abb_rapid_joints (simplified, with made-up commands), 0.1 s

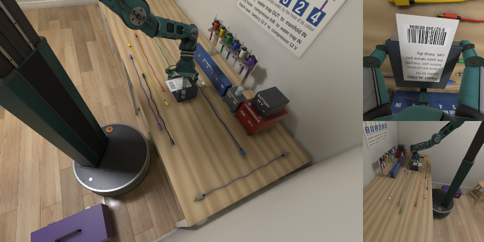R joints -37 36 33 -33 -93 -52, 452 206 816, 0 0 -100, -7 100 0, 140, tips 0 -76 152, 75 43 152, -62 36 153. Torso joints 797. Base. Camera 441 -419 1432, 3 55 -84, 99 9 9
MoveAbsJ [-36.9,35.8,32.9,-32.6,-92.5,-51.6], v10, fine, tool0;
g_MoveTo 139.6;
Set_thumb [0.0,-76.4,152.4];
Set_index [75.0,43.3,151.7];
Set_middle [-61.8,35.7,152.7];
Set_torso [796.8];
Set_base [0.0,0.0,0.0];

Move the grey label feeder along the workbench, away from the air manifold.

MoveAbsJ [-36.9,35.8,32.8,-32.6,-92.4,-51.6], v10, fine, tool0;
g_MoveTo 136.9;
Set_thumb [0.0,-79.4,152.4];
Set_index [74.9,42.6,151.9];
Set_middle [-55.6,32.4,152.6];
